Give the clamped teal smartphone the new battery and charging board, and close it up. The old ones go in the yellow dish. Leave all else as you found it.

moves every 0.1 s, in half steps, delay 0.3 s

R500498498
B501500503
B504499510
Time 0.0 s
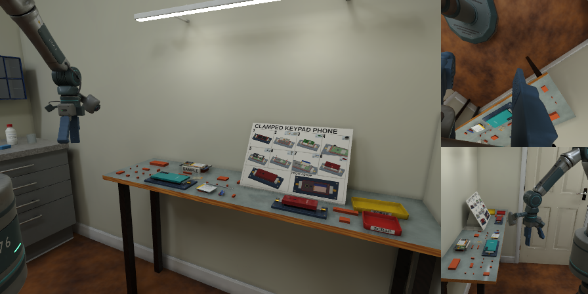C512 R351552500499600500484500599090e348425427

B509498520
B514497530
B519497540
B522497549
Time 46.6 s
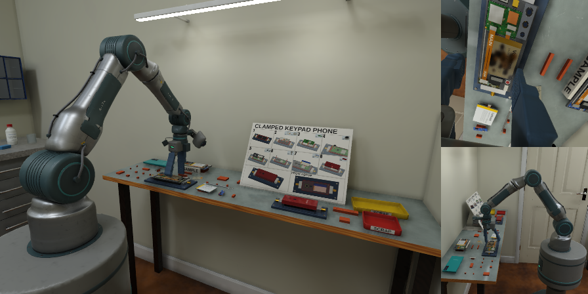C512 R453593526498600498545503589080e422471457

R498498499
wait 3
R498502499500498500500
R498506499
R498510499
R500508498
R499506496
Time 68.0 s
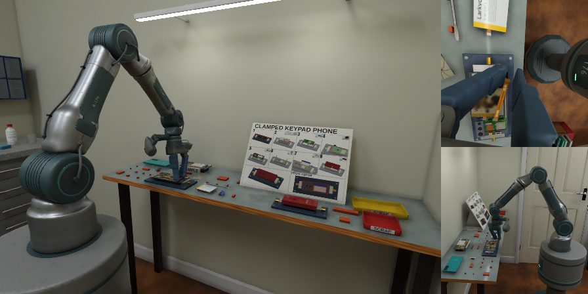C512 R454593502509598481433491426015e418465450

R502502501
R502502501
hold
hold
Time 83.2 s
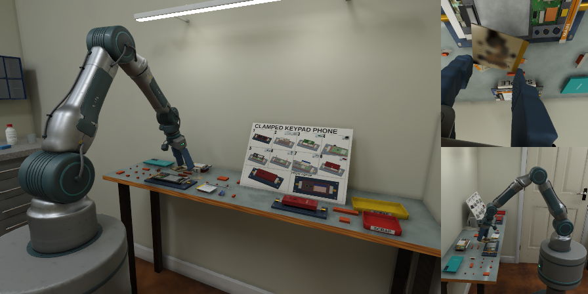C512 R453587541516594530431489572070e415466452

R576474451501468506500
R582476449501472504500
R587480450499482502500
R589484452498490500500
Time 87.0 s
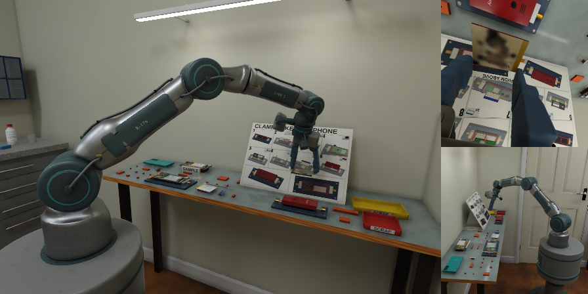C512 R570571482498594534410483541070e485491425

R496496499 B499436500
B499440500
B499446500
B499455500
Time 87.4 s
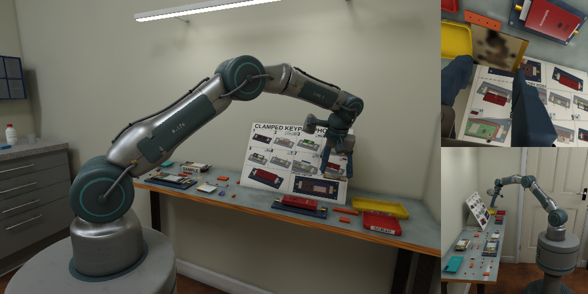C512 R598571468498594534410483541070e509491413

B500466500
B500478500
B500490500
hold
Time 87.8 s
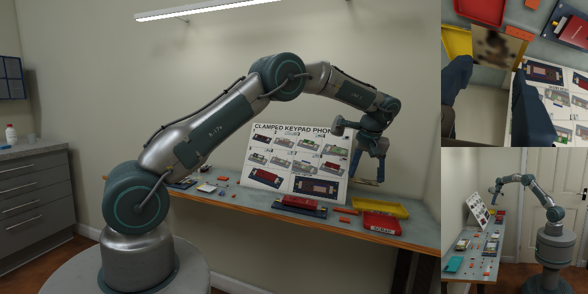C512 R617571458497594534410483541070e529491403

hold
hold
hold
R513528509505494497500
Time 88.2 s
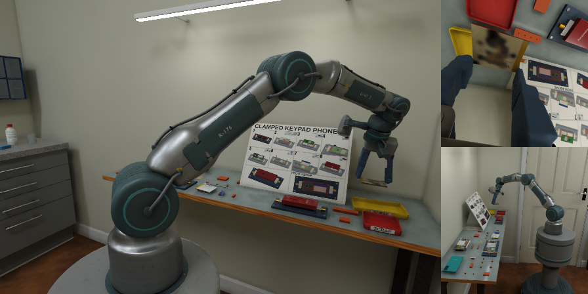C512 R620570457498594534410483541070e534491400

R526556521511490495500
R531572527513488495500
R529564526511490495500
R521554526507494496500
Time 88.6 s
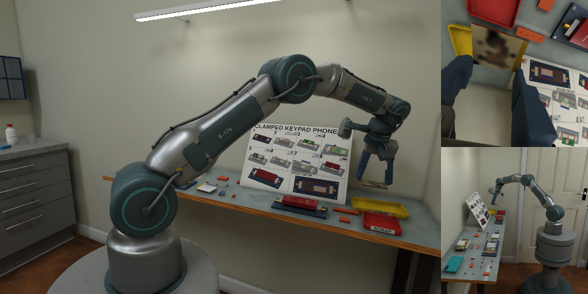C512 R622575458498593536409483538070e535493400

R516542523
R506522515
hold
R498496499
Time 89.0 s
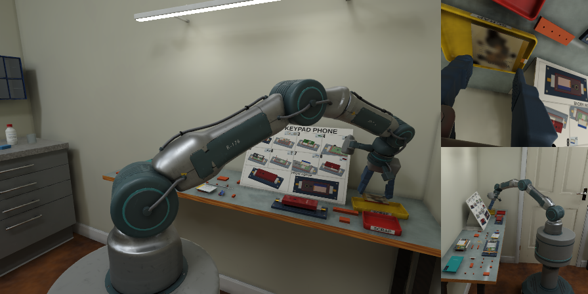C512 R628588464497591542406483531070e543505403

R498496499
R498500499
R498514500
R499526502
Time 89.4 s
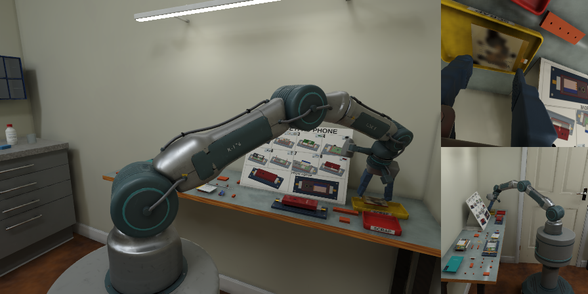C512 R629590465498591542406483531070e544508404

R499528502
R498518500
R496514499
R496510499
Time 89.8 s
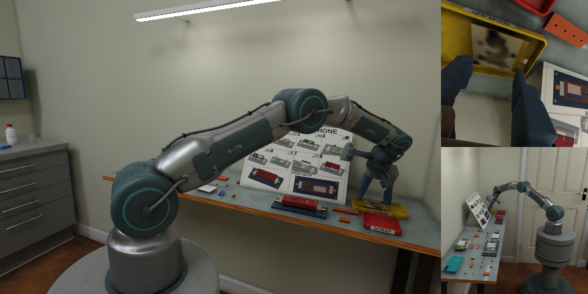C512 R629595466498591542407483531070e544510404

hold
R498500499
hold
hold
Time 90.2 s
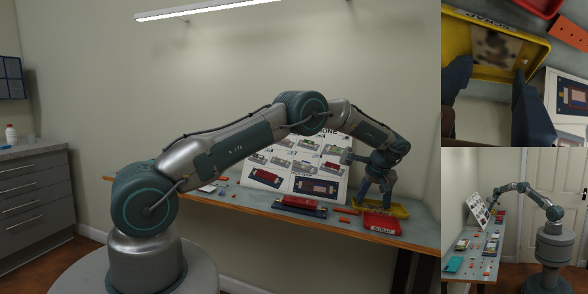C512 R629598466498591542406484531070e545511405

hold
R498500499
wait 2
R498500499502498500510
R498500499502498500509
R498500500500500502500
hold
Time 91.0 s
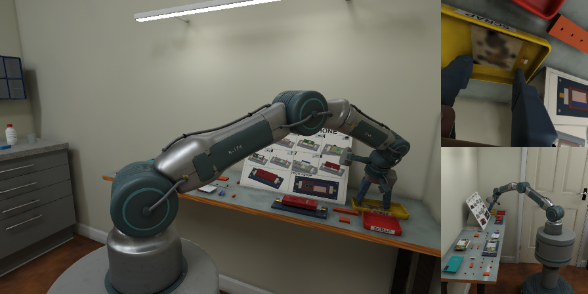C512 R629598466498591542406484531070e545511405

R496492499
R494484499
R494472499
R496464501
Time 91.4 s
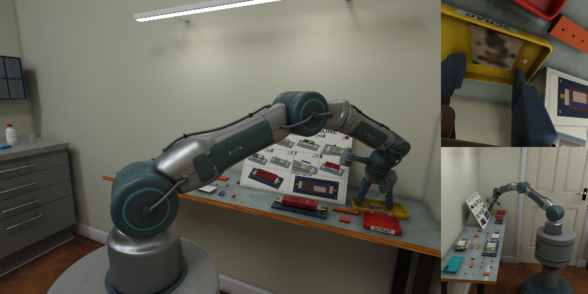C512 R629599466498591541406484531079e545512405

R496460499
R496460499
R498468499
hold
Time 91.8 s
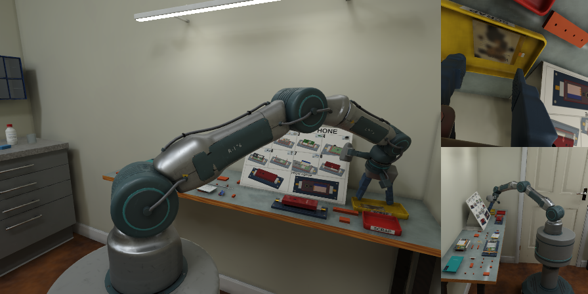C512 R629593466498591542406484531079e544509404

hold
hold
hold
hold
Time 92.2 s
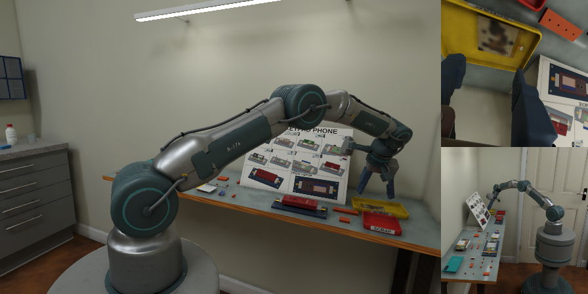C512 R629589466498591542406484531079e543507404

hold
R496494499
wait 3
R484478475
R470460452500500500506
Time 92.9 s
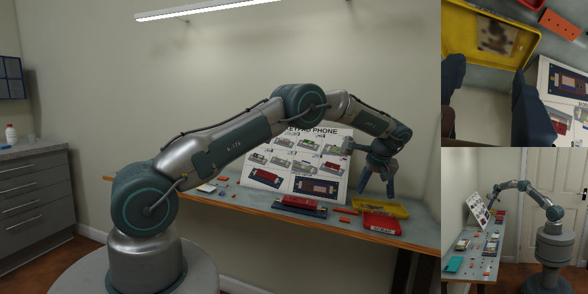C512 R628588466498591542406483531079e543507404

R456446439494502499500
R447454445484504500500
R432462457469508501500
R417468465457510500500
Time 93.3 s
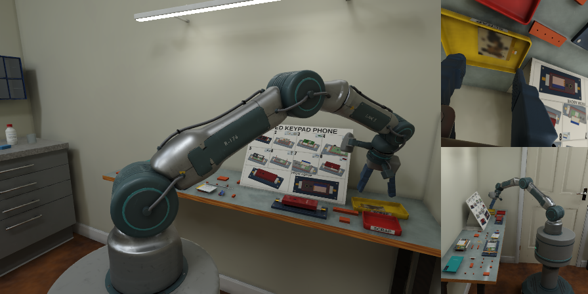C512 R625583459498591542406484531080e540500401

R410468468449512500500
R414470469451512500500
R446480480467508502500
R480490493
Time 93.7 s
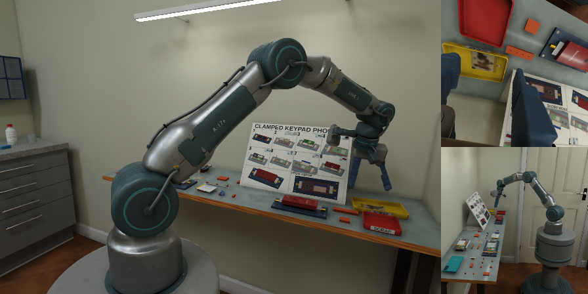C512 R610576451500598519409492540085e528485400

hold
hold
hold
hold
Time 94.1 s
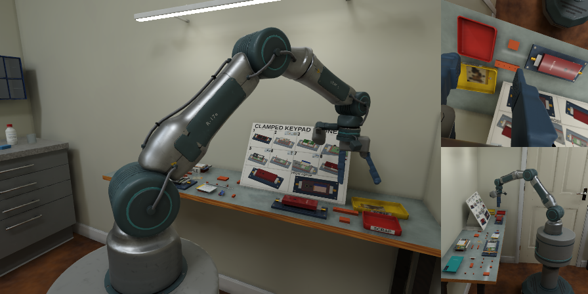C512 R601573447500600501411500545085e521479403

R496498501
hold
hold
hold
B500503500
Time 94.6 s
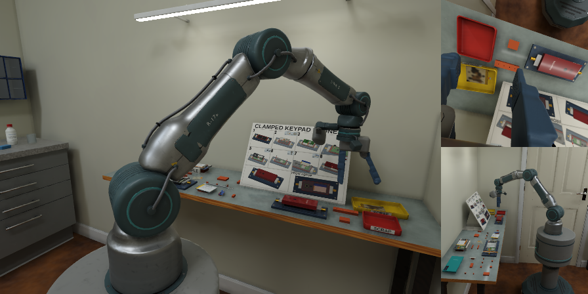C512 R601573447500600500411499545085e521479404

B500511500
B500523500
B501536500
B501547500
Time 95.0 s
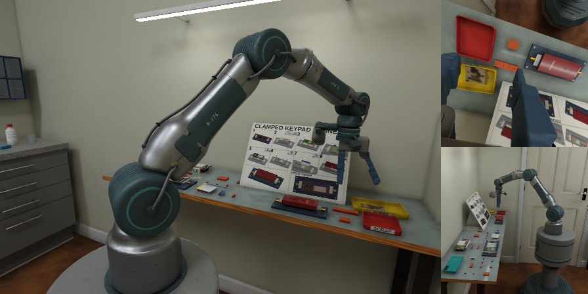C512 R600574448499600500411499545085e520479404

B501555501
B500561501
B501565501
B501566500
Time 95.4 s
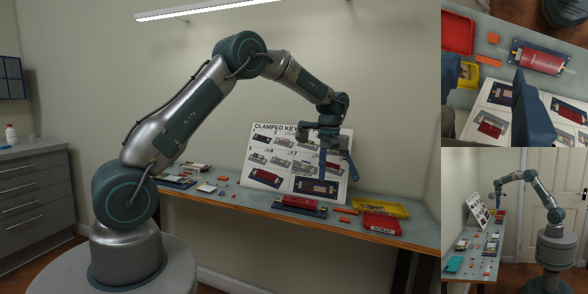C512 R585573455499600500411499545085e508479410

B501564500
B500560501
B501554501
B501545500
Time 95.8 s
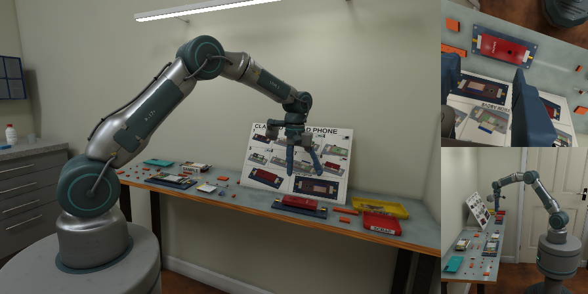C512 R561573468500600500411499545085e484479422

B501535500
B500523500
hold
R500498498
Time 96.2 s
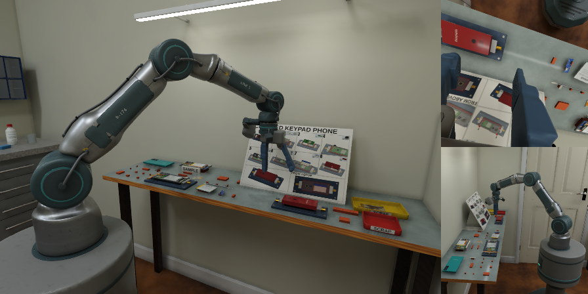C512 R541573478500600500411500545085e463479433

hold
hold
hold
hold
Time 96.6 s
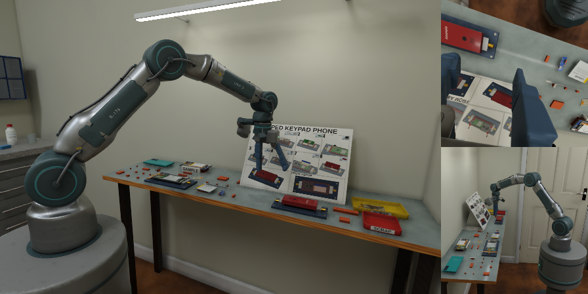C512 R538574479500600500411499545085e458479435

hold
R459504516
R420512534500500498500
R401514543499500496500
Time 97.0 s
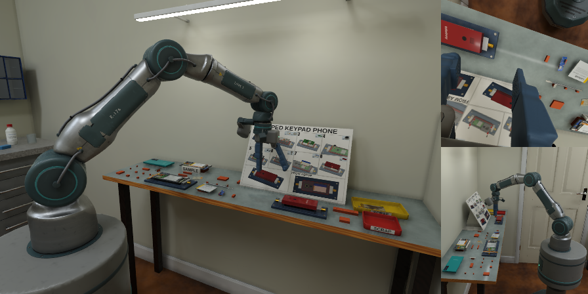C512 R538573479500600500411499545085e458479435

R403514540
R405516540500500498500
R405516540
R405516540500500498500
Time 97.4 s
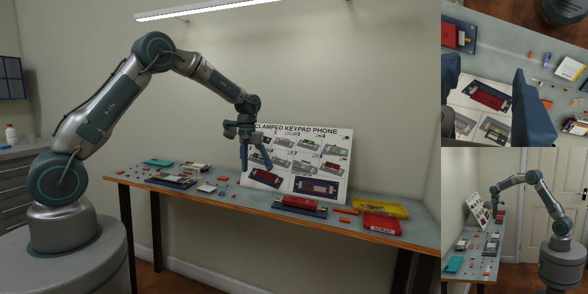C512 R522576486501600500411501545085e450474437

R405514540
R405514542
R407514541500500498500
R405516540
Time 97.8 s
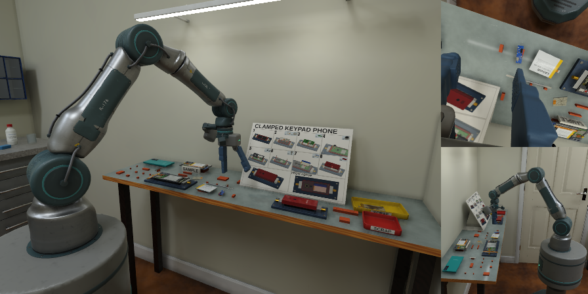C512 R502580495503600499411503545085e440468439

R405516540
R405516540500500500500
R407516541500500498500
R407514541
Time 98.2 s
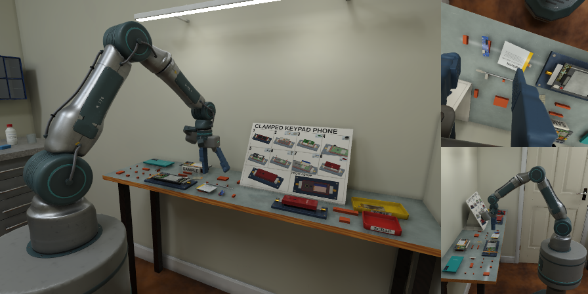C512 R482584504504600498411505545085e430466443

R409516539500500500500
R429524530
R453530520500498500500
R479522507
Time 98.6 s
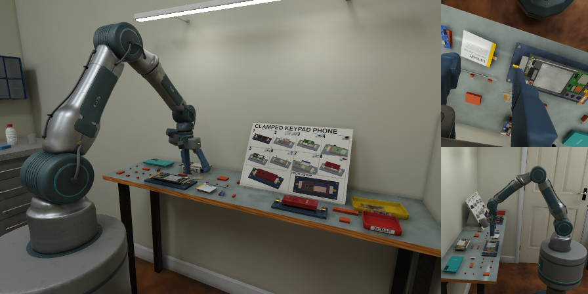C512 R463588513506600497411507545085e422465447

R492506500
hold
hold
hold
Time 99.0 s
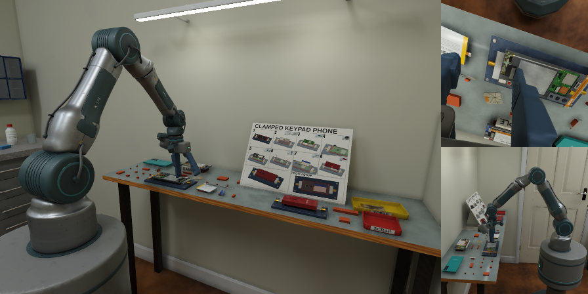C512 R454593516506600496411507545085e419467452

hold
R502498500
R504498499
hold
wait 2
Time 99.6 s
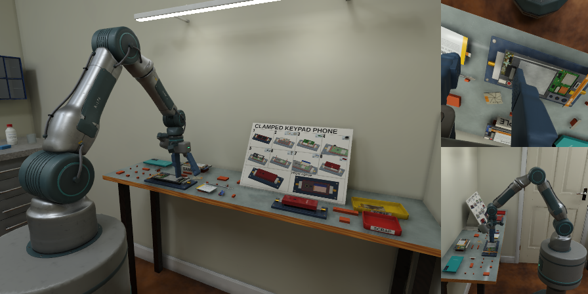C512 R454593516506600497411507545085e419467452

R496506499
R494512499500500502500
R498510499
R505502495
R509498494
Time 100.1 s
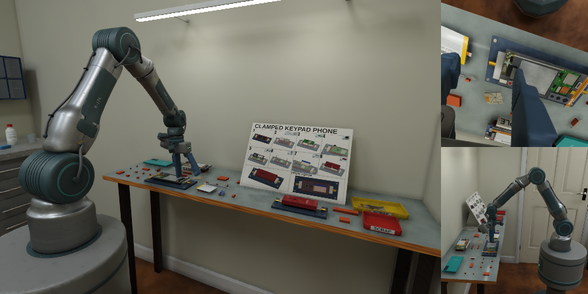C512 R454594516506600497411507545085e419467452

R512500491
R512500491497500495500
R512500491495500487500
R510500491492500483500
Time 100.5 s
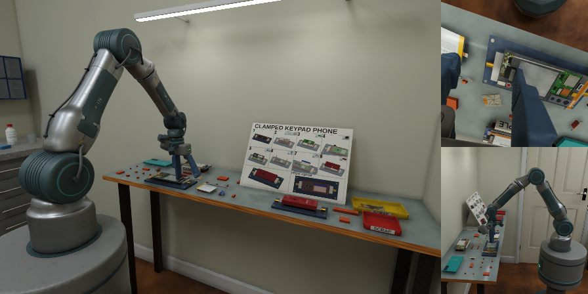C512 R454595516505600497411506544085e420468452

R511500493491500482500
R511502493491500482500
R511502493492500483500
R513502493492500483500
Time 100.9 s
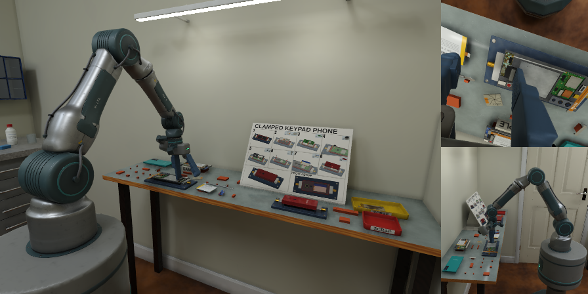C512 R454595516511599495411512544085e418468453

R513502493492500483500
R513502493492500483500
R513502493492500485500
R511502493
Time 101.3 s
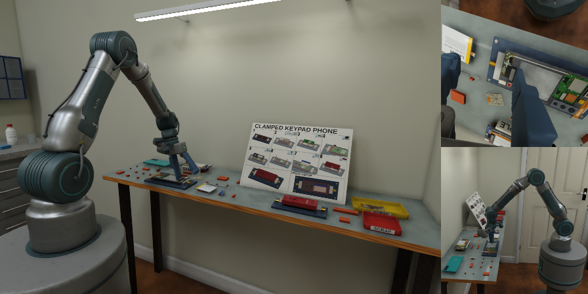C512 R454595516522597489413524544085e416469456

R507500496
R505500497499498496500
R503498497
R503496497
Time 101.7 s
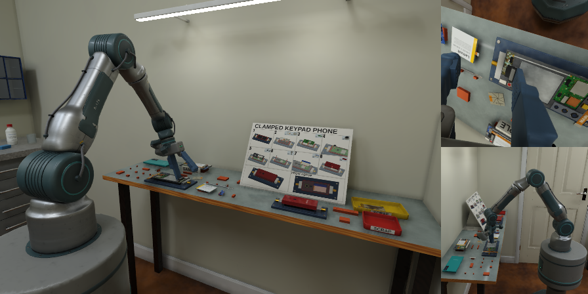C512 R454595516529594485416533543085e414470458

hold
hold
hold
R500496498500500502500
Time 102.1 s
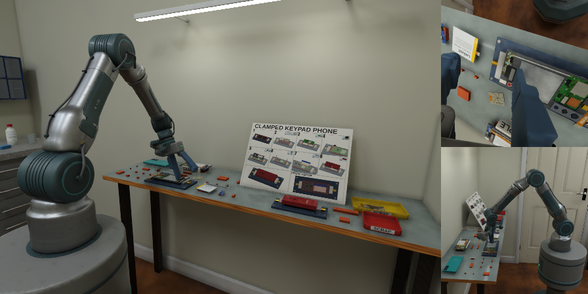C512 R454595516531594485416534542085e413470458

R496494501503500505500
R496494499508502517500
R497492497513500528500
R499490496516500533500
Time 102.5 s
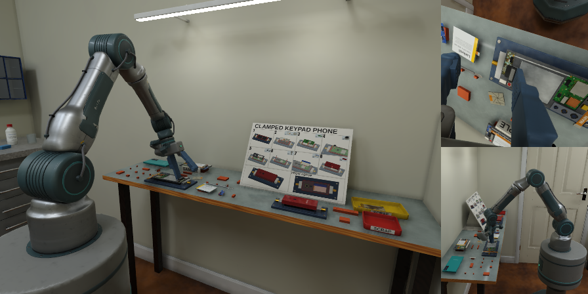C512 R454595516530594485416534542085e413469458

R500490498516500531500
R500494500511500518500
R500496500
hold
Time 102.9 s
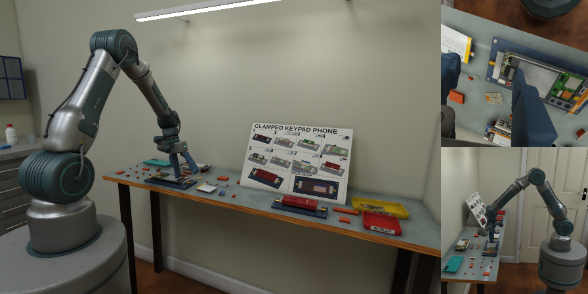C512 R453594516514599493412515544085e417467453

hold
R500506500500500502500
R500514500
R503512497
